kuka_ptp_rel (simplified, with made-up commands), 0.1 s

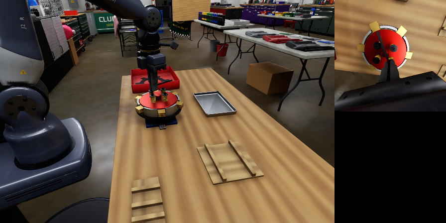R joints -4 20 99 0 60 -5, 436 24 962, 1 0 -100, 14 -99 0, 4. Torso joints 467. Base. Camera 199 -563 1228, 38 77 -51, 89 -46 -4

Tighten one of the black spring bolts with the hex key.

PTP_REL {A1 0.01, A2 -0.02, A3 -0.01, A4 -0.13, A5 0.00, A6 5.46}
GRIP(0.2)
